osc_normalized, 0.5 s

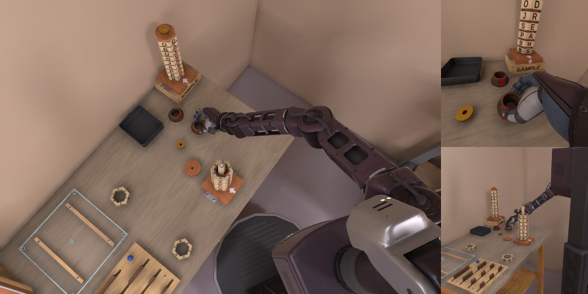R 578 84 39, 5 58 -82, 100 -8 0, 35, tips 13 16 104, 20 63 105, 5 64 105, -8 34 52, -18 33 48. Base. Camera 150 176 1083, 29 -12 -95, -38 -92 0

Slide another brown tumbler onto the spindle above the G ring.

[-0.306, 0.014, 0.639, -0.007, -0.005, 0.246, 0.50, 0.000, 0.011, 0.001, -0.006, -0.010, 0.005, 0.002, -0.009, 0.002, 0.001, -0.001, -0.016, 0.000, 0.000, -0.015, 0.000, 0.000, 0.000]
